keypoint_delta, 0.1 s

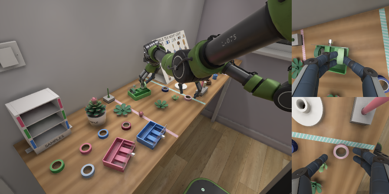R 270 513 772, 0 100 0, 91 0 -41, 62, tips 0 -41 145, 12 38 146, -12 39 146. L 13 487 840, -38 92 8, 75 25 61, 11, tips 0 14 144, 12 -14 146, -12 -14 146. Base. Camera 1354, 2 58 82, 100 -4 0

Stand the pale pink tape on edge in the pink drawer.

R500516500505499498496500501t500504500i500496500m500496500 L504509503493497494509503507t500491496i500508497m500507497
